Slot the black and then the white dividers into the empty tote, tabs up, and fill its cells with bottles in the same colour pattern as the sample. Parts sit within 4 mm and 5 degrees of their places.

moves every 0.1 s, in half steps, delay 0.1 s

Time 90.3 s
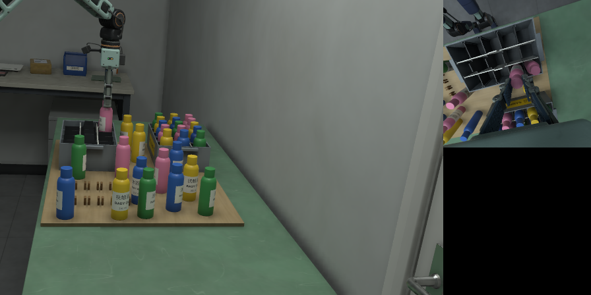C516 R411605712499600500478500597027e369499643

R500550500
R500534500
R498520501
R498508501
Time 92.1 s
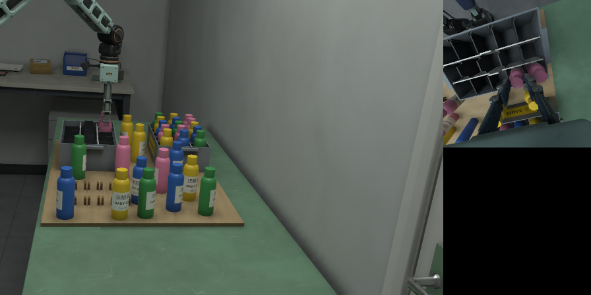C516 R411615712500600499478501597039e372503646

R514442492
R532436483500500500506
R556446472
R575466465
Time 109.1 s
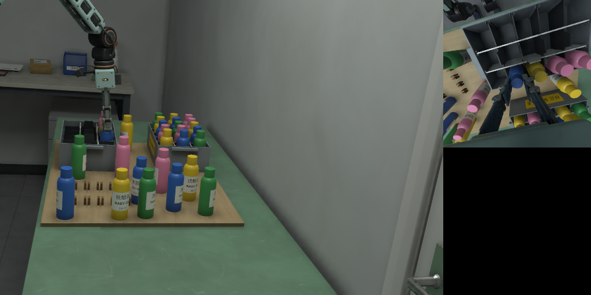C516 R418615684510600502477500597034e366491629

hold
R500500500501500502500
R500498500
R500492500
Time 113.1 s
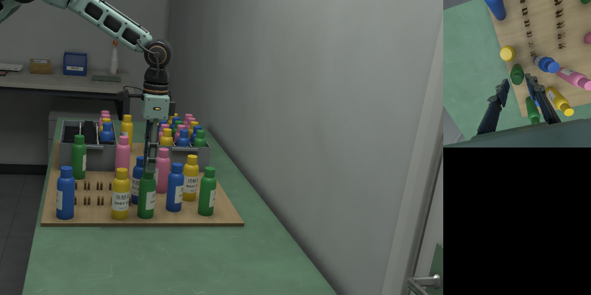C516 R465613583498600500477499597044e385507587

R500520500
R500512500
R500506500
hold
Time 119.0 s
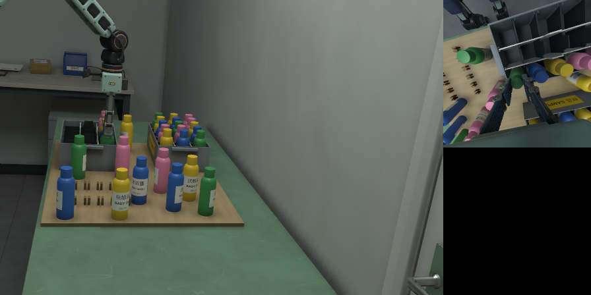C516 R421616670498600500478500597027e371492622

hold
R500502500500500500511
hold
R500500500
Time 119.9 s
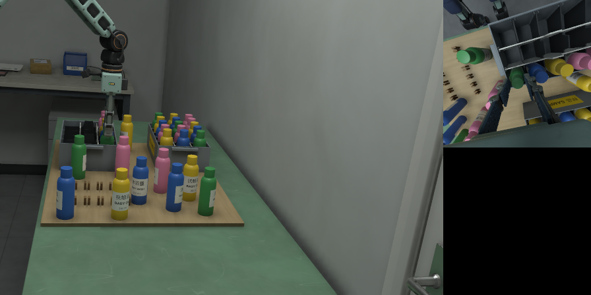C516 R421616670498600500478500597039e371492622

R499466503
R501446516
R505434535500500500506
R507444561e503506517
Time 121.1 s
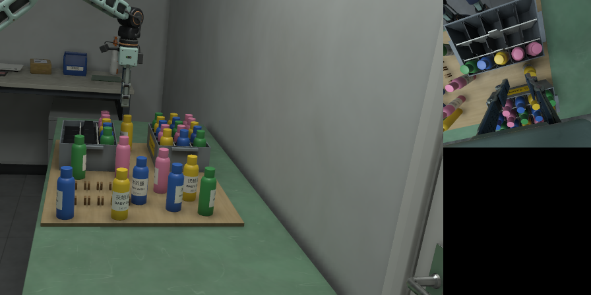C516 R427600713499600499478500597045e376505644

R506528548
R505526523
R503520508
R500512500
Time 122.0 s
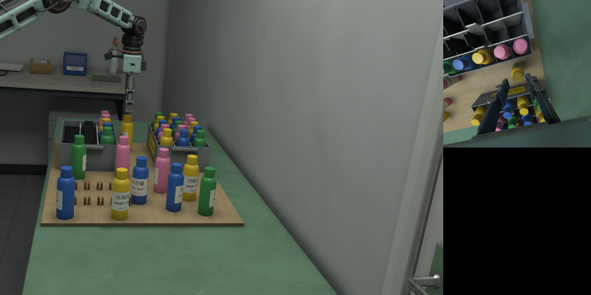C516 R429607722500600500478500597045e379515653

R498514501500498500500
R499526503
R501534502
R501534502
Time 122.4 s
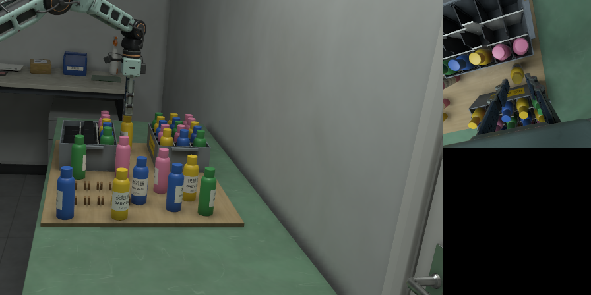C516 R429611722499600500477500597045e380516653

R500528500
R500520500
R500510500
hold
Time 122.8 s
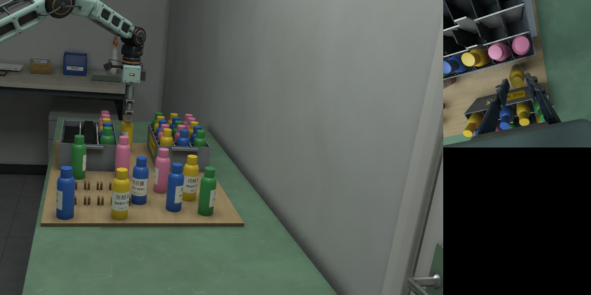C516 R429616722499600500477500597045e381518654

hold
R500500500500500500460
R500500500500500500460
R500500500500500500460
R500500500500500500464
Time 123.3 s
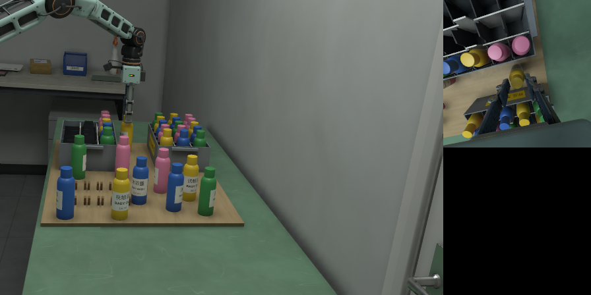C516 R429617722500600500477500597037e381518654

hold
hold
hold
hold
R500484500
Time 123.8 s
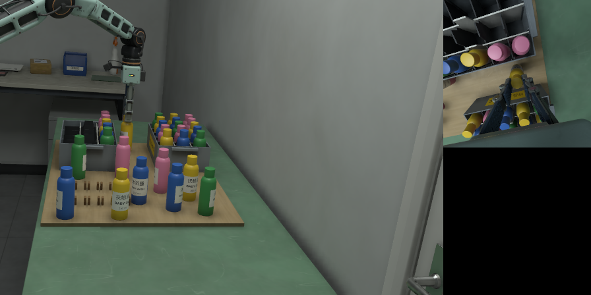C516 R429617722500600500477500597027e381518654

R500466500
R498442501
R497426499e493478488
R493414500
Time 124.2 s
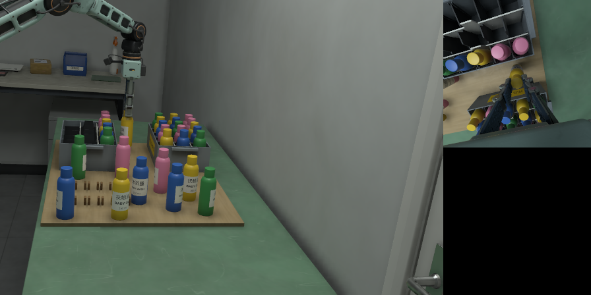C516 R429612722500600500477500597027e379516653

R487408498
R478404499
R467410499
R451424500
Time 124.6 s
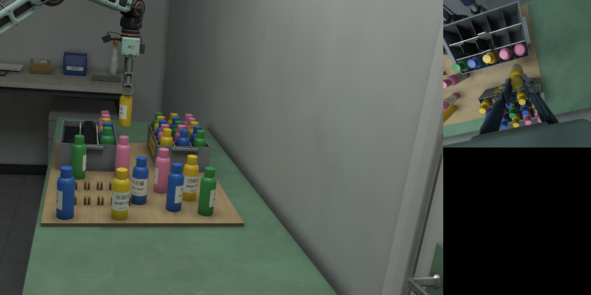C516 R426590722500600500477500597027e375509651

R433436499
R419460498
R410486499
R410508499
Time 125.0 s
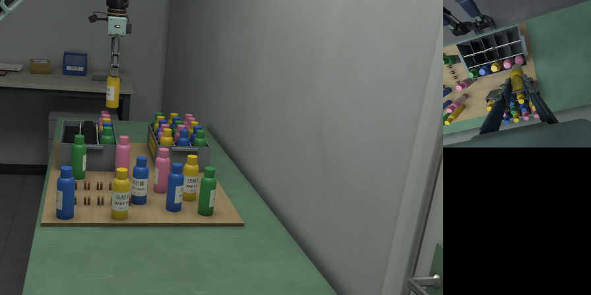C516 R412576722500600500477500597027e366499647

R417524500
R448536499
R476540499
R493534500
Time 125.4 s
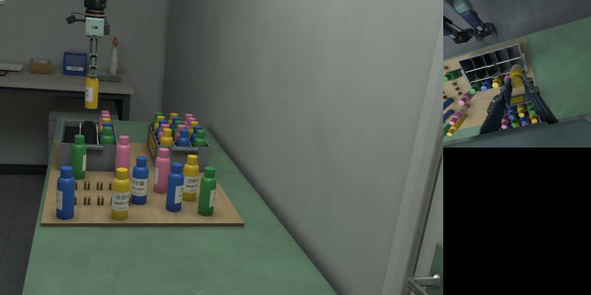C516 R395581722500600500477500597027e359493644

R497524499
R500512500
R502506499
hold
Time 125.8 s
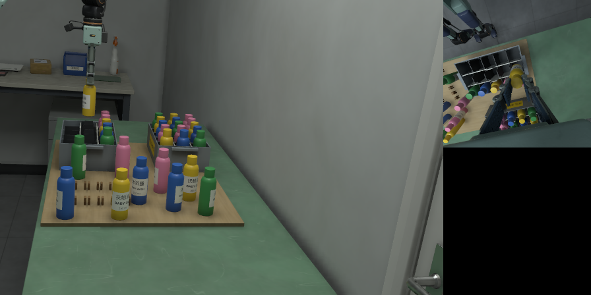C516 R394587722500600500477500597027e359493645

hold
hold
R500512500e510506501
R500528500
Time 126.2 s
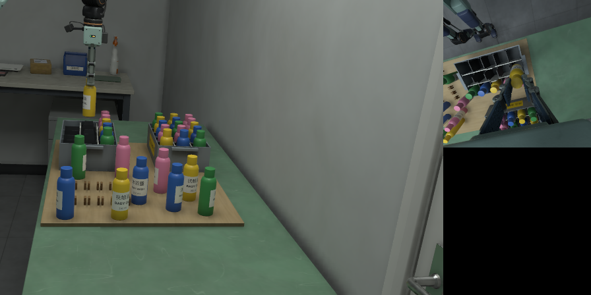C516 R394587722500600500477500597027e360493645

R501552502
R500568500
R500578500
R500576500
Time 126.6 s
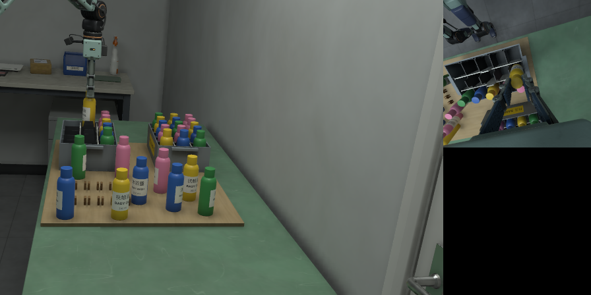C516 R394600722499600500477500597027e363496647

R500566500
R500550500
R500532500
R500518500
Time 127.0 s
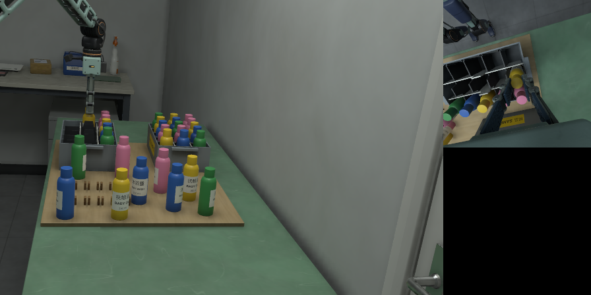C516 R394614722499600500477500597027e366501650

R500510500
hold
hold
R500502500500500500511
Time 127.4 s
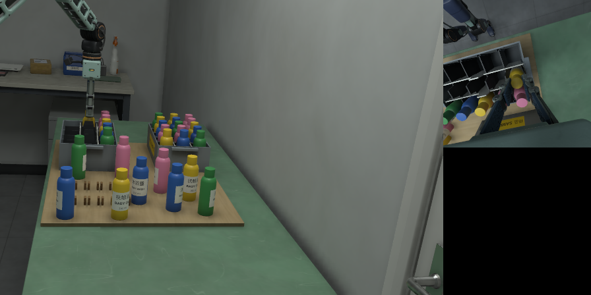C516 R394616722500600500477500597027e366502651

hold
R500500500
hold
hold
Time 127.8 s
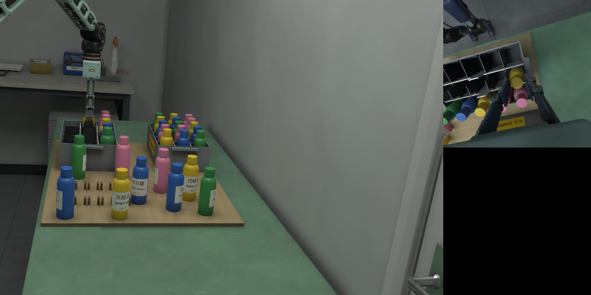C516 R394616722500600500477500597038e366502651

hold
R500496500
R499482498
R502466496
R513450480
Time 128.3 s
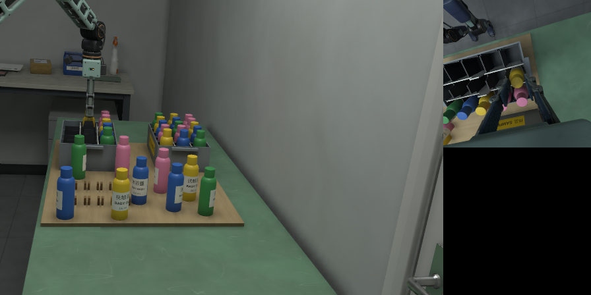C516 R394614722500600500477500597039e366501651

R530442460500500500506
R545450437
R556468423500500500500
R560480418e507480446
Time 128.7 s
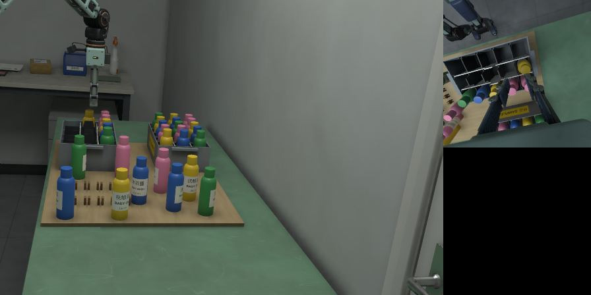C516 R400603714500600500477500597044e364495643

R563486416499500498500e508484448
R563492416e505486452
R564494413501500497500e505488455
R564496413
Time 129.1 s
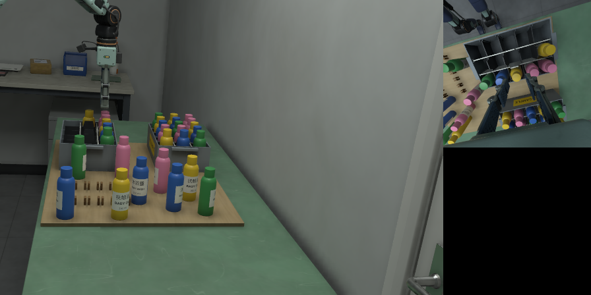C516 R413599695501600501477500597045e365491631

R562496414499502498500
R562500414498502497500
R562500414
R564500413
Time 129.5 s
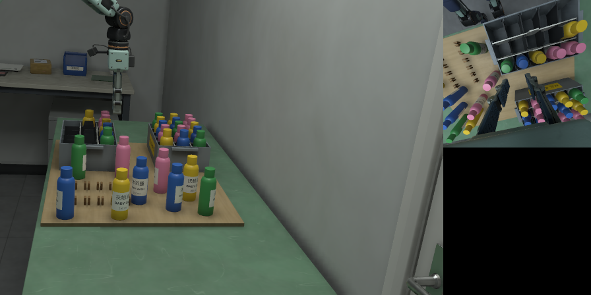C516 R427599676502600501477499597045e367490623

R563500416501500497500
R562502414
R562502414
R562502414499500498500
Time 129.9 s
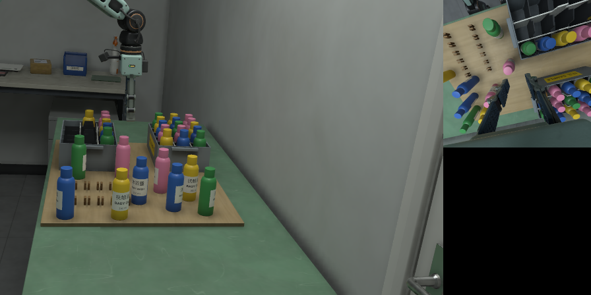C516 R439599659504600502477499597045e370491615

R564500413501500497500e523516462
R562502414501500497500e527520460
R564502413
R563504416501500497500
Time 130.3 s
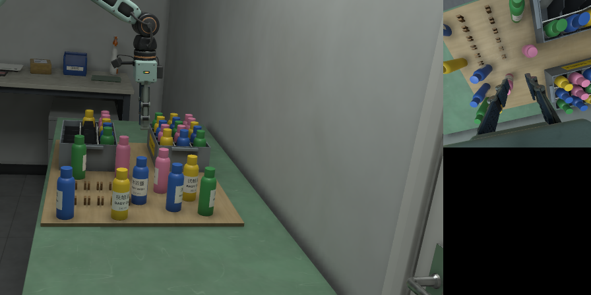C516 R453599640505600502477499597045e375495607

R562504414500500496500
R562506414
R564506413
R562510417501500497500
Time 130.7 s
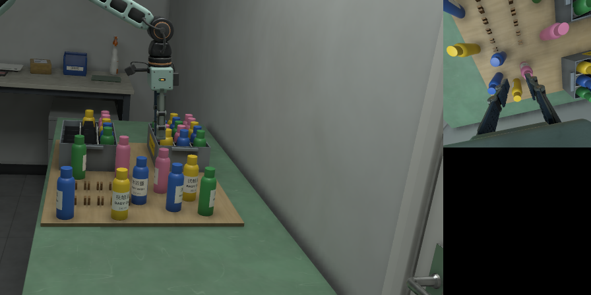C516 R468600619506600502477499597045e382501600

R556512420
R546516434
R534520456501500497500
R519520477
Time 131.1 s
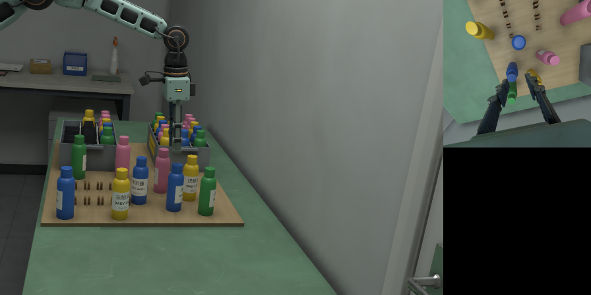C516 R480603601507600503477498597045e390511593

R506518494
R501512502
R499508503
hold
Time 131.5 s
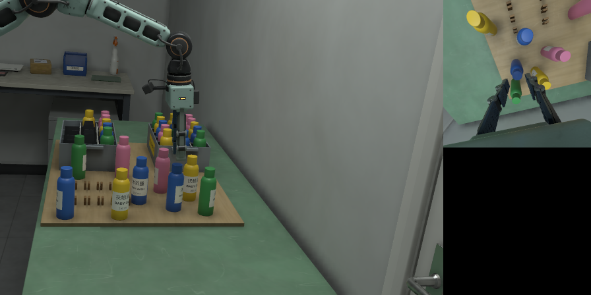C516 R482607599508600503477498597045e392514592

hold
hold
R500510500499500498500
R498524501
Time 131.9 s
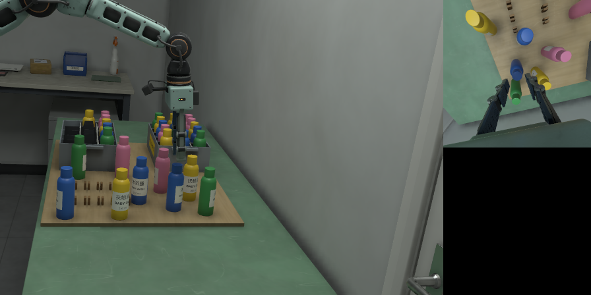C516 R482607599508600503477499597045e392514592

R499532503
R501534502
R501530502
R500520500
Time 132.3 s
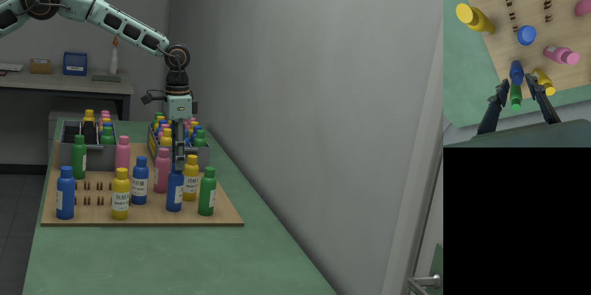C516 R482614599509600503477499597045e393516592

R500510500
hold
R500502500
R500500500500500500460
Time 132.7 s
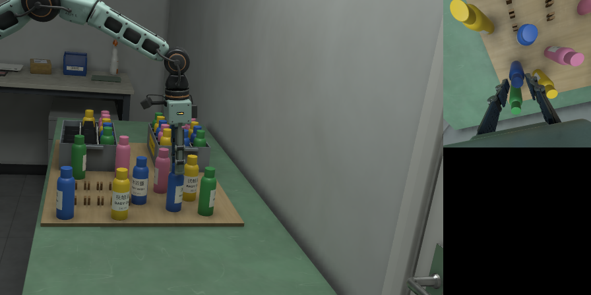C516 R482617599509600503477499597045e393517592

R500500500500500500460
R500500500500500500460
R500500500500500500462
hold
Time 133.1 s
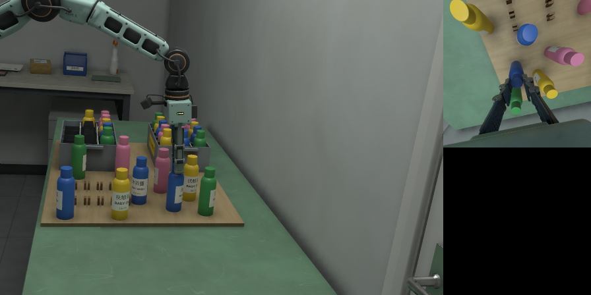C516 R482617599509600503477499597028e393517592

hold
hold
hold
R500482500
R498460501
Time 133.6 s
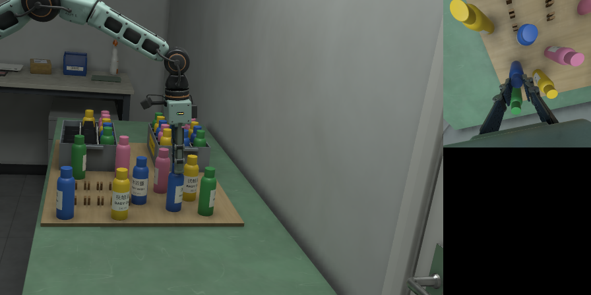C516 R482616599509600503477499597027e393517592

R496430505e483476499
R490412511e478468502
R480404522
R469408538
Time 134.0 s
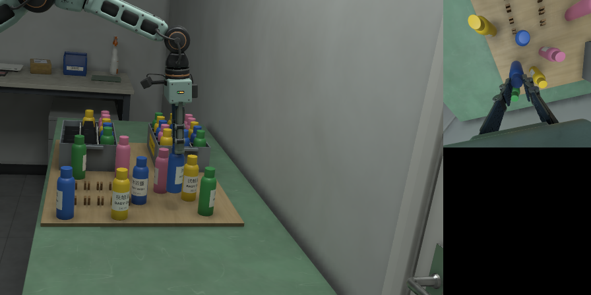C516 R481601601509600503477499597027e390511592

R458418554498500501500
R449432562
R443444571
R439456576
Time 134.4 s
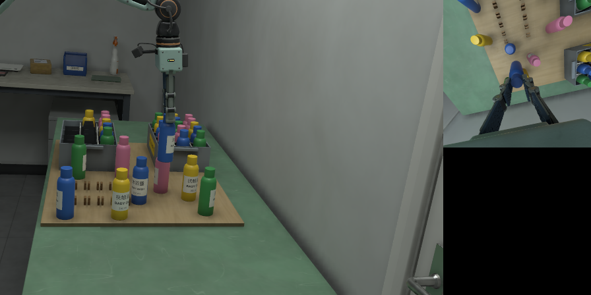C516 R471584613509600502477500597027e381500598

R436468582
R434476583
R432482584
R434488583
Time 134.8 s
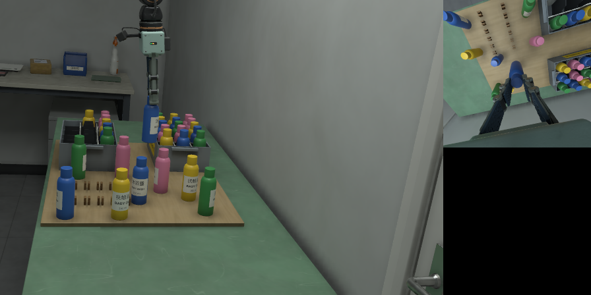C516 R457577631509600502477500597027e369490604

R434494583500500500500
R432496584
R432496584
R432498584e477490519
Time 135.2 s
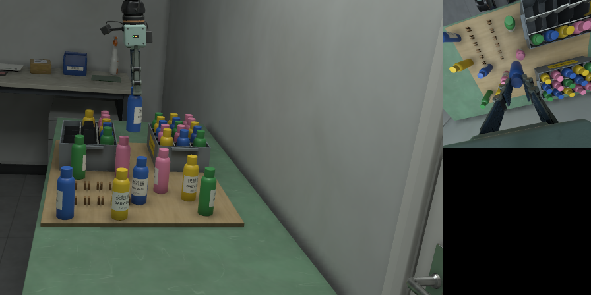C516 R443576650510600501477501597027e360485611

R434500583
R434500583
R434498583
R432500584
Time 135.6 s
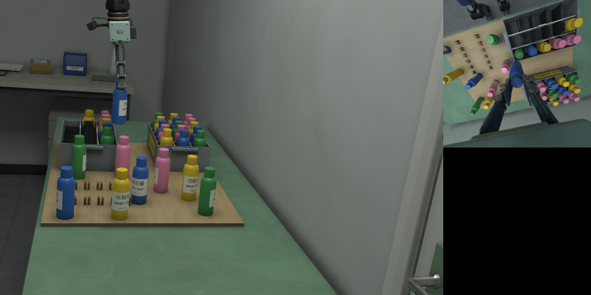C516 R428576669509600501477501597027e355482615

R432502584
R432504584
R433506582
R432508584
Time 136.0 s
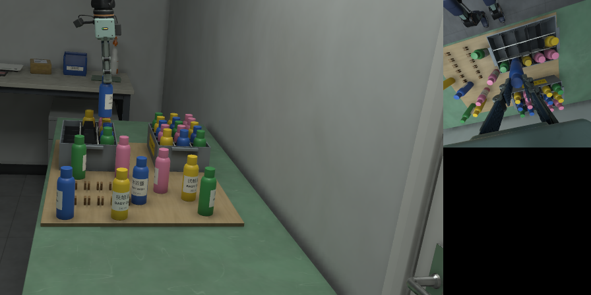C516 R413577687509600501477501597027e352482621

R436514582
R440520577
R453528560500500500500
R469532538
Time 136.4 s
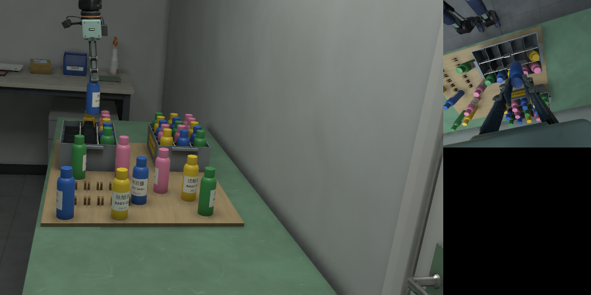C516 R400580705510600501477502597027e353484630

R484528517501500502500
R496520505
R502512499
R502506499
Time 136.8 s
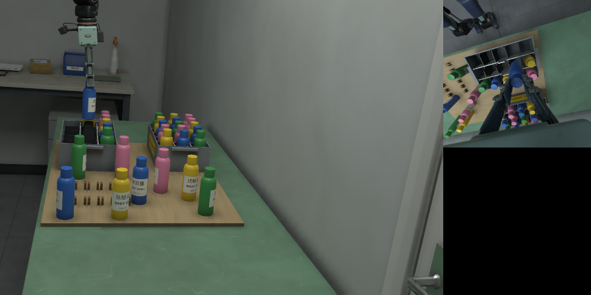C516 R397586708509600501477501597027e354486633

hold
hold
R500512500
R502528499502500499500
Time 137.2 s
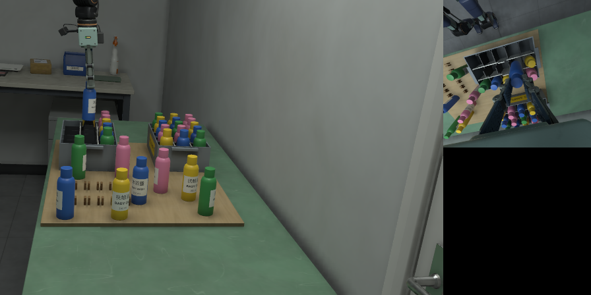C516 R397587708509600501477501597027e355486634

R502552499
R500568500e527518514
R501580502
R501578502
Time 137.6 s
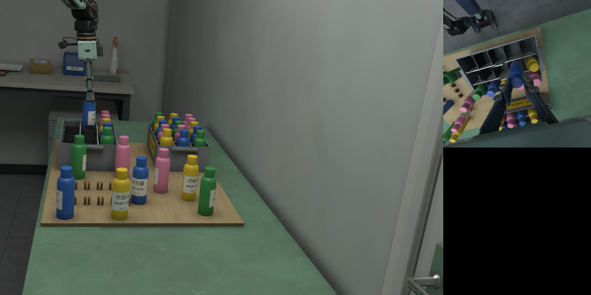C516 R397600708510600501477501597027e358489636

R499566498
R497550499
R500532500
R500518500
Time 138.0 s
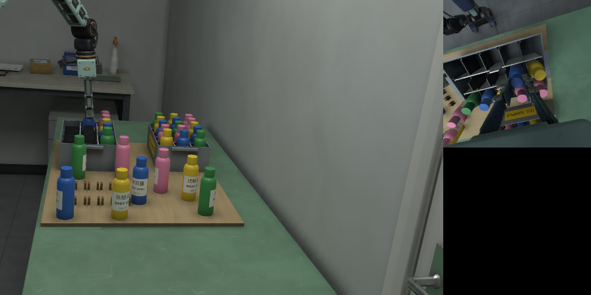C516 R397614708509600501477501597027e363493640

R500508500
R500504500
hold
hold
R500500500
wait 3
R500500500500500500511
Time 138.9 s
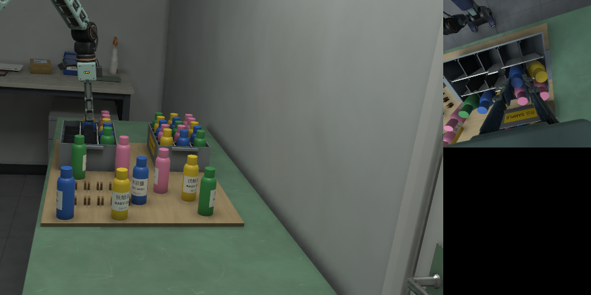C516 R397615708509600501477501597027e364494641

R500502500
hold
hold
hold
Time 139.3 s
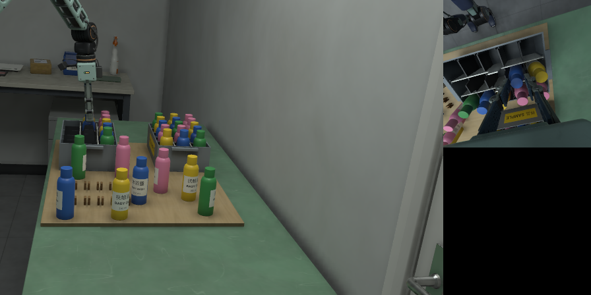C516 R397616708509600501477501597038e364494641

R500498500
R500492500
R500478500
R500462493
R502446473499500503500
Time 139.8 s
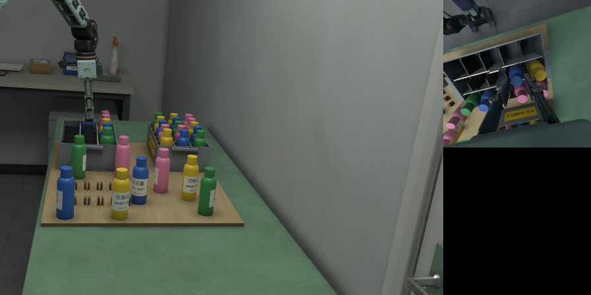C516 R397612708510600501477501597039e363493640

R507442446499500503506
R511454423500500504500
R512472405499500506500
R514482397499500506500
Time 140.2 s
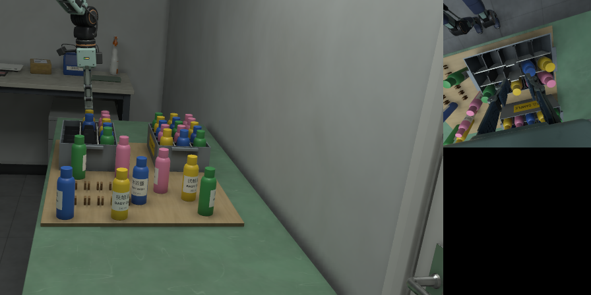C516 R399601695507600502477500597045e357486630

R514490397499500506500
R513494400496500505500
R513498400496500505500
R516500396497500507500
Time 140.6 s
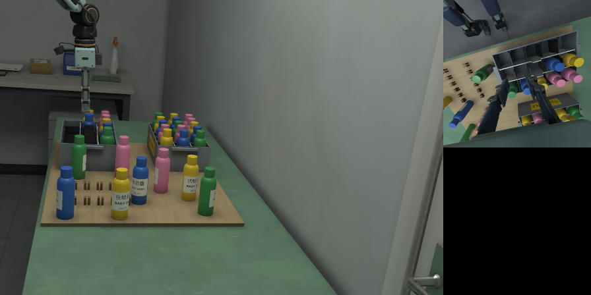C516 R402599672504600501477500597045e350481619

R515504394499500506500
R514510397499500506500
R509516412498500504500
R509524435498500504500
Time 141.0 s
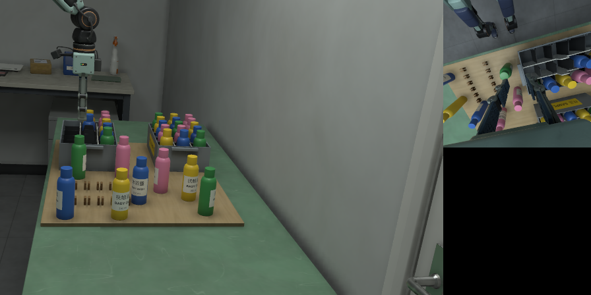C516 R404600650500600501477499597045e344478612

R506530461
R503528482
R500518496
R501510502
